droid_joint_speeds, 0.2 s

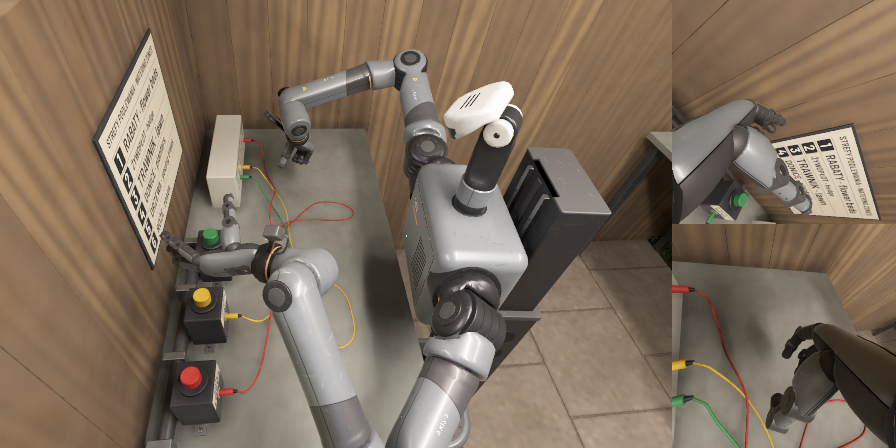R joints 82 110 -91 112 -96 85 -31, 438 -443 102, 34 14 -93, -53 -79 -31, 33, tips 17 12 110, 27 80 112, 6 44 75, -13 41 66. L joints 37 63 -1 127 -125 60 -38, 547 96 414, 52 -85 8, -80 -46 39, 96, tips 17 13 122, 29 -106 123, 6 -107 125, -18 -107 121. Torso joints 584. Base. Camera 352 567 931, -5 -68 -73, -100 1 6

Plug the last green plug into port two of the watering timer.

done
